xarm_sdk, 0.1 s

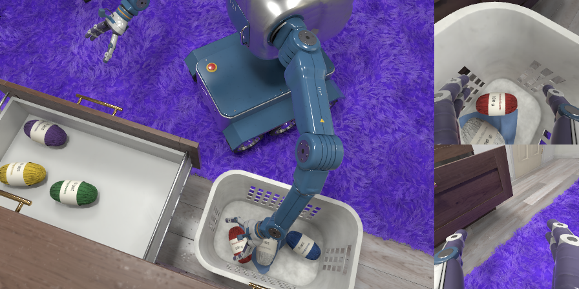R 627 -232 480, 86 20 -48, 14 -98 -16, 126, tips 0 -75 146, 12 74 147, -12 74 147. L 466 596 237, 57 -16 -81, -19 -98 6, 121, tips 0 69 146, 12 -69 147, -12 -69 147. Camera 574 670 1512, -16 -32 -93, -90 44 0
right.set_servo_cartesian([627.3, -231.5, 480.4, -161.9, -59.7, -7.8])
right.set_gripper_position(850)
right.move_thumb(0.0, -74.9, 145.6)
right.move_index(11.5, 73.6, 146.7)
right.move_middle(-11.5, 73.6, 146.7)
left.set_servo_cartesian([465.6, 596.5, 236.6, 175.7, -36.0, -8.8])
left.set_gripper_position(814)
left.move_thumb(0.0, 69.1, 146.0)
left.move_index(11.5, -68.7, 146.6)
left.move_middle(-11.5, -68.8, 147.0)

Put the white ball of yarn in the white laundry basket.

right.set_servo_cartesian([627.3, -231.5, 480.4, -161.8, -59.8, -7.8])
left.set_servo_cartesian([501.3, 573.8, 273.9, 178.0, -39.4, -18.6])
left.set_gripper_position(850)
left.move_thumb(0.0, 74.2, 145.5)
left.move_index(11.5, -74.2, 146.5)
left.move_middle(-11.5, -74.3, 146.9)
